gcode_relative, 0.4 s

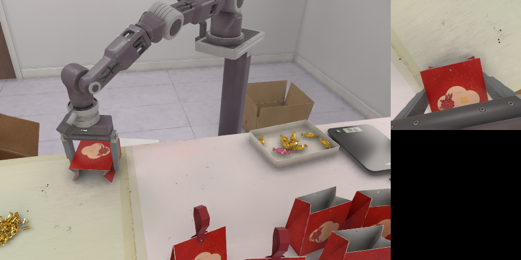R 649 -89 25, -6 -3 -100, 50 -87 0, 102. Camera 1095 471 581, -72 -42 -55, -52 85 3

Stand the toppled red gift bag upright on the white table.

G91 G1 X-1.2 Y3.2 Z9.0 A1.4 B-1.3 C0.5 S101.0
